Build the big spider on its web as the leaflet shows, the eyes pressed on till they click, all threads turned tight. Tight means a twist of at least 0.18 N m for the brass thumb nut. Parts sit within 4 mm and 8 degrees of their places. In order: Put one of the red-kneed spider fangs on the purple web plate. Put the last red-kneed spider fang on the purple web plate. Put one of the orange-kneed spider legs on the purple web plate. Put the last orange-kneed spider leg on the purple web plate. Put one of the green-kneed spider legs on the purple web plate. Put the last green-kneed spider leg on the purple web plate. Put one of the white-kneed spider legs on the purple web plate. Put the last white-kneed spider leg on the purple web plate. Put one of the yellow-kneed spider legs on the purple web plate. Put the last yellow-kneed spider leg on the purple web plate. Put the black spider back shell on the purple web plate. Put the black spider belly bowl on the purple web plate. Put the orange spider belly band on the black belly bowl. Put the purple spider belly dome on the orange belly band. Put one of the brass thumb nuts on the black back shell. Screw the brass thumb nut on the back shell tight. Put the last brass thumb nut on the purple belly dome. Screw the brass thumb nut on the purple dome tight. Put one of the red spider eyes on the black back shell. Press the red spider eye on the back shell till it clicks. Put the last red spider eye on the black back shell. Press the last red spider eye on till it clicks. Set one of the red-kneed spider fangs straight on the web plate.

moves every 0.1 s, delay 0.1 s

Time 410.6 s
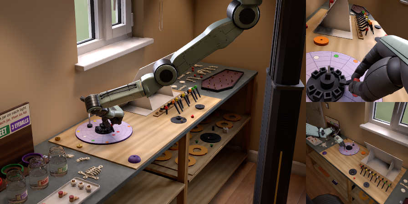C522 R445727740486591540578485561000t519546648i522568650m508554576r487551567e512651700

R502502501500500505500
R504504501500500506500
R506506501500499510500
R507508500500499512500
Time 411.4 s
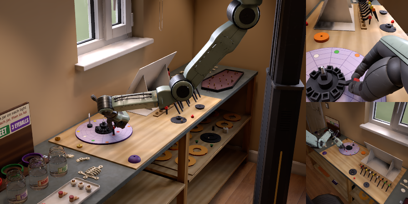C522 R447730740469587540578499562000t520546648i522568650m508554576r487552567e526665701

hold
hold
R501502501t501504499i500495499
Rt499500500i500499500
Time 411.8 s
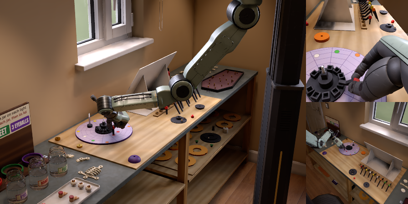C522 R447730740469587540578499562000t520546648i522568650m508554576r487552567e526665701

Rt500499500i500501500
Rt500499500
R500501500t500499500i500501500
R500498500t500499500i500501500
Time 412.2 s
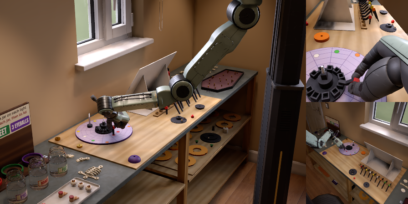C522 R447731740470587540578499562000t520544649i522570650m508554576r487552567e526665701

R500496500t500495500i499505500m500500501r500500501
R501494500t500493500i499507500m500501504r500498505
R501488500i499505500m500498508r500497508
R502483502m500496507r500497508
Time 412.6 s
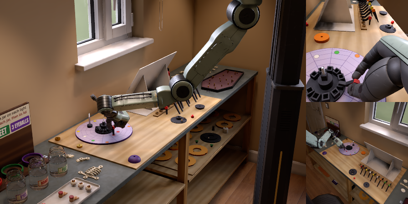C522 R447728740470587539578499562007t519539649i521575650m508555579r487550571e528666701

R510483512499499498500m500499507r500499506
R521485523497498497500m500500506r500500504
R530489533494497495500m500501504
R536491540493495494500r500500502
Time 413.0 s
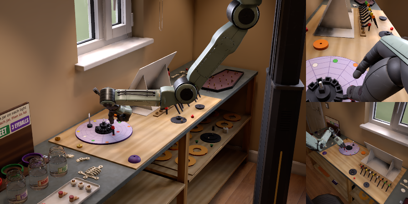C522 R456721748472590534576499565008t519537649i521576650m508552589r487548579e537672706

R540494544493494493500m500500501
R543495547492494492500
R544496549492494491500
R545498550492494490500
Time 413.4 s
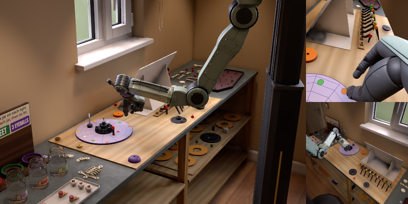C522 R472719765479596521570500571008t519537649i521576650m508552589r487548580e551679714

R545499549492494490500
R544500549492494490500
R544501549493494490500
R544502549493493489500
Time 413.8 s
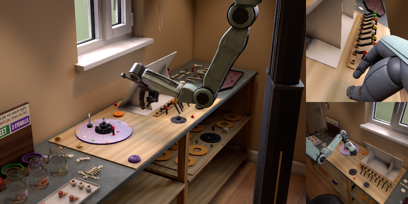C522 R493718786492599506563500578008t519537649i521576650m508552589r487548580e558681722

R542503547493493489500
R537504542494494490500
R529506533495495491500
R519507523497497493500
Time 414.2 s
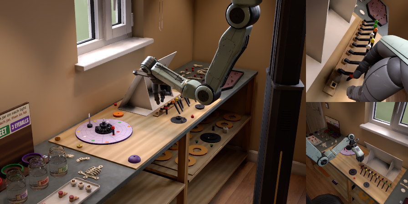C522 R511720805506600494554501584008t519537649i521576650m508552589r487548580e561680729

R511506513499498496500
R504503505
R500501501501500499500
hold
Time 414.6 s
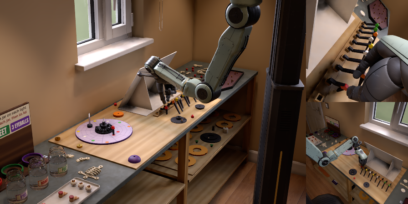C522 R516722809511599492552501585008t519537649i521576650m508552589r487548580e561680730

hold
R500506499
R501513499
R501517499
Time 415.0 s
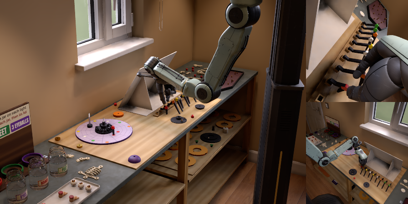C522 R516724809512599493552500585008t519537649i521576650m508552589r487548580e561680730

R500516500
R500513500
R500509500t500502500i500498500
R500505500t500505500i501495500
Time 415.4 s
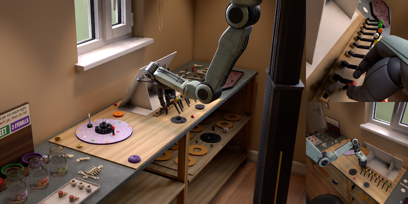C522 R516731809512599493552500585008t519537649i521576650m508552589r487548580e562680729

R500502500t500505500
R500501500t500505500i501495500
Rt500505500i500495500
Rt500504500i500495500
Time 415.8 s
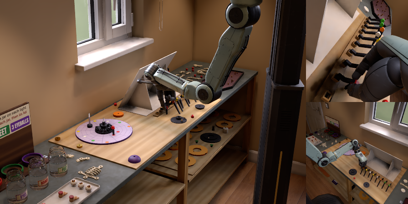C522 R516731809512599493552500585000t520543649i522569650m508552589r487548580e562680729

Rt500505500i500495500
Rt500503499i500497499
R500499500t500506497i501494497m500500497r500500497
R500496500t501510496i502490496m500499496r500500496
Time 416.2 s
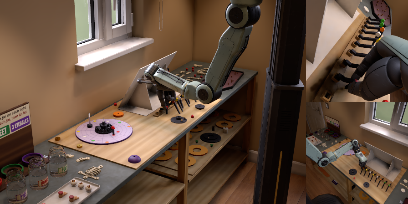C522 R516731809512599493552500585000t519544649i522568650m508552589r487548579e562680729

R500491500
R500488500m500500496r500500496
R498487498500501501500m500500496
R490488489501502501500m500500496r500500497
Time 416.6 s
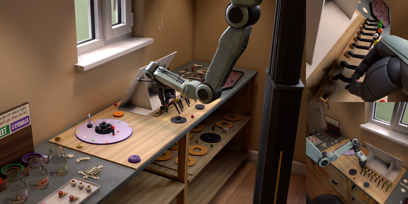C522 R515727809511599493553500585000t519545648i522567650m508552583r487548574e561680730

R481490479502502501500m500500496r500501497
R470494469503500500500
R462497461502497500500m500500496r500501497
R458499457501493500500
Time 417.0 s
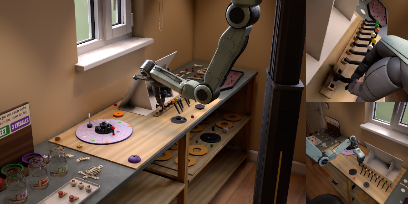C522 R503723796511599497553497585000t519545648i522567650m508552579r487549571e557680726

R457499455500490500500m500501498r500501497
R456498455499487500500
R455497456498485499500m500502499r500501498
R454495457497485498500
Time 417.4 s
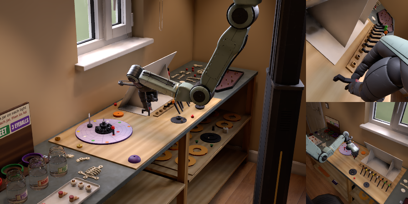C522 R486723780512599499539496592000t519545648i522567650m508553577r487550568e550678720

R453494458496485497500
R452493459494487496500
R454492462493491495500
R460493470493497494500
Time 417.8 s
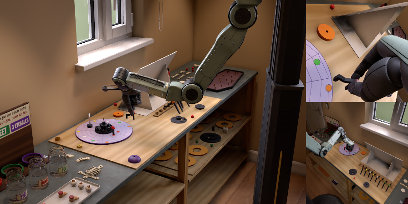C522 R466720761518598496519501598000t519545648i522567650m508554576r487551567e535670716

R468495478493502494500
R474497483493505494500
R482500489495507496500
R490502494497507498500
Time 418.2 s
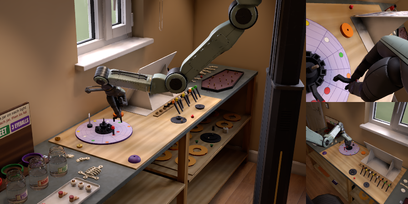C522 R452718751527595486523508597000t519545648i522567650m508554576r487551567e517656717

R496501498498504499500
hold
hold
Rt502509497m500500499r500501500
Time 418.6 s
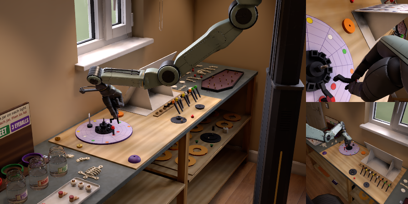C522 R451719750528594482528510595000t519545648i522567650m508554576r487551567e515654717

R500502500
R500506500500502500500
R500509499500503500500
R500510499
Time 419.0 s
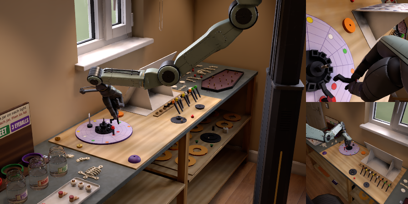C522 R451720750528594482530510595000t520545648i522567650m508554575r487552567e514653718

R500509500
R500507500
R500505500
R500504500
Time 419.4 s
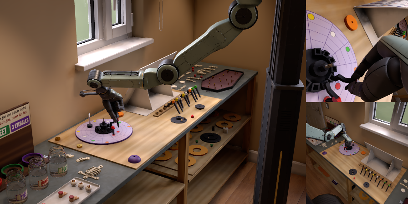C522 R451724750527594481531510595000t520545648i522567650m508554575r487552567e513652718

R500503501
R500501502
R500500503
R500500503
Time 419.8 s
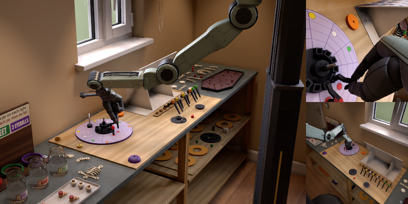C522 R451725751527594481531510595000t520545648i522567650m508554575r487552567e513652718

R499500502
R498500501
R498501501
R498501500
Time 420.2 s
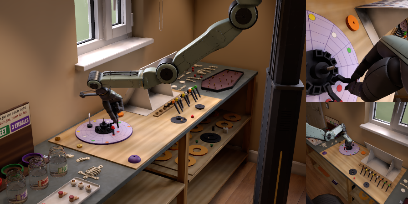C522 R450725751527594481531510595000t519545648i522567650m508554575r487552567e512651718

R499501499502500501500t503509498
R501503496508500505500
R504506492512500508500
R506508490514500509500
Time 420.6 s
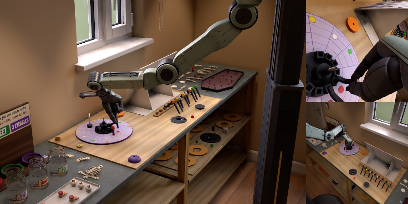C522 R450726751523597489531504595000t519545648i522567650m508554575r487552567e517656715

R505508493512499507500
R502507497506499504500
R500504499
hold
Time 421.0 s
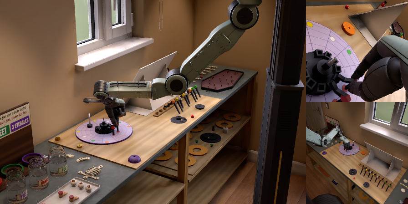C522 R451729749515599502530494595000t520545649i522567650m508554575r487552567e522662711

hold
R500501500t502507497i501492497
Rt501503499i500497499
Rt500499500i500501500
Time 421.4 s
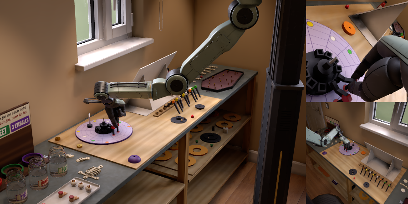C522 R451730749515599502530494595000t520545648i522568650m508554575r487552567e522662711

R500500500
Rt500499500i500501500
R500499500i500501500
R500497500t501498500i500502500
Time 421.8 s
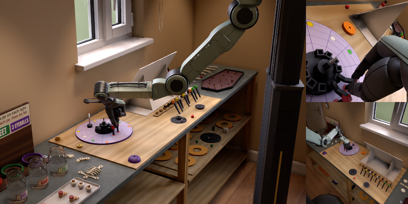C522 R451729749515599502530494595000t520543648i522570650m508554575r487552567e522662711

R500494500t500494500i499506500m500500502r500499502
R501488500t500494500i499506500m500499506r500499506
R502481502m500497507r500499506
R509476510t500498500m499499508r500499507
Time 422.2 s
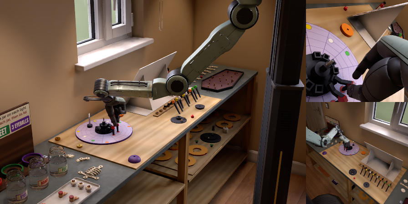C522 R451724749514599502530494595007t520538648i521575650m509552581r487551572e524663711

R518474520500501500500t500499500r500499506
R530476532500502501500m500501505r500498505
R539479543500503501500r500499503
R543485547500503501500m500500503r500499502
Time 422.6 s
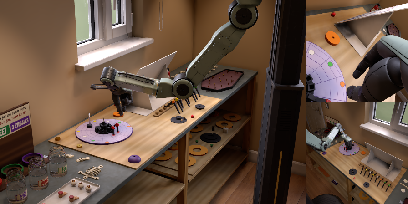C522 R463714762513599501532495594008t520537648i521576650m508552587r487549579e534670716

R544489549500503501500m500500502
R545492549500503501500
R545493549501503501500
R545494549501503501500
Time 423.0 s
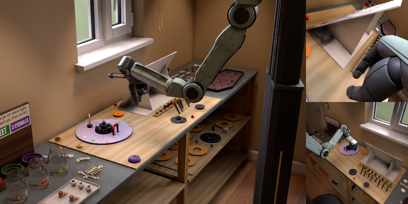C522 R483709783510600500537496593008t520537648i521576650m508552589r487548580e547676723

R545495549500503501500
R545497550501503501500
R545498550501503501500
R545499549501503501500
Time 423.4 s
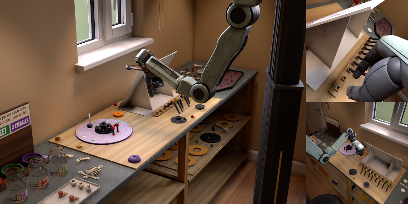C522 R503708805508600499541498591008t520537648i521576650m508552589r487548580e557679729

R545500549501503501500
R544501549501503502500
R544501549501504502500
R544502549501504501500
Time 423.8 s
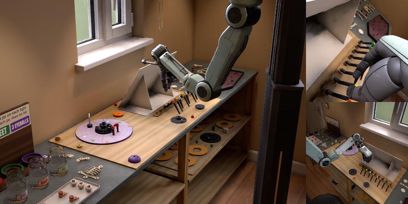C522 R525708829504600499546499589008t520537648i521576650m508552589r487548580e563679736

R545504550501503501500
R545506550501503502500
R544507548501503502500
R539509544501503502500
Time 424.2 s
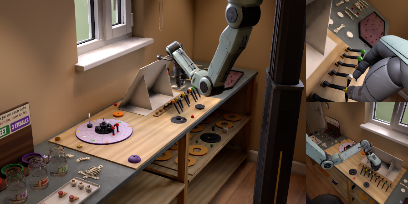C522 R543710847502600499549500587008t520537648i521576650m508552589r487548580e568676746

R534512537501503502500
R523513526502502501500
R513512515
R505508506501501500500
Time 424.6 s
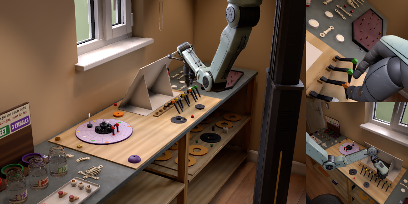C522 R554716859500600500552500585008t520537648i521576650m508552589r487548580e572674752

hold
hold
hold
R500507500
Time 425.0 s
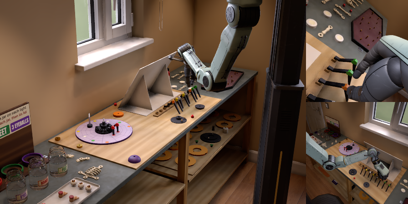C522 R554716860500600500553500585008t520537648i521576650m508552589r487548580e572674752

R500514501
R500517500
R500516500
R500513500
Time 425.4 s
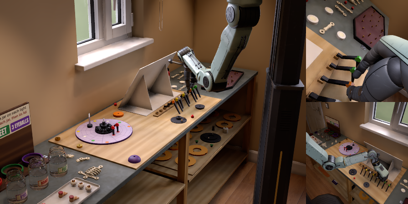C522 R554723860500600500553500585008t520537648i521576650m508552589r487548580e572674752

R500509500t500501500i500498500
R500505500t500504500i500495500
R500503499i500495500
Rt500504500i501494500
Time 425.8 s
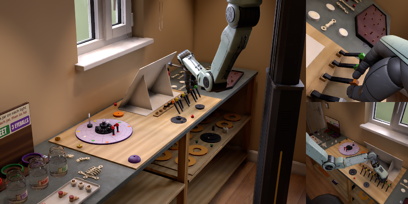C522 R554726860500600500553500585003t520540648i521572650m508552589r487548580e572675751

Rt500504500i501495500
Ri501495500
Rt499504500i500494500
Rt500501500i500498499
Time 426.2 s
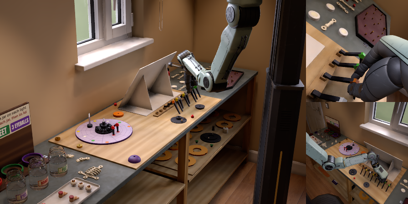C522 R554725860500600500553500585000t520543649i522567651m508552589r487548580e572675751

R500499500t500504499i501495498m500500499r500500499
R500496500t501509497i502492496m500500496r500500496
R500491500t501510496i502490496
R500487500t501510497i501490497m500500496r500500496
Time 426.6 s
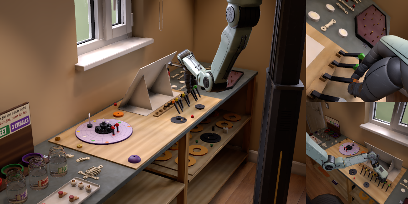C522 R554724860500600500553500585000t520544648i522566650m508552586r487548577e572675751

R499485499m500500496r500500497
R493479494m500500496r500500497
R486473486500499500500m500500496r500500497
R476472474500495498500m500500496r500501497
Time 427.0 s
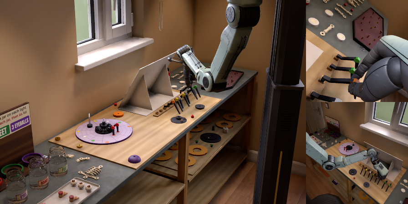C522 R551714857500600501552500585000t519544648i522566650m508552581r487548573e571675750

R466474464501492497500
R460478457501491497500m500500497r500501497
R456483454501490497500
R456488454501489497500m500501498r500501498
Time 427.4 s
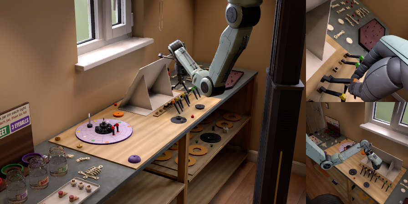C522 R534704840504600503540495591000t519544648i522566650m508553577r487550569e567678740

R455491453501489497500
R455492453502489497500m500501499r500502499
R455494452502489497500
R455496452502489498500
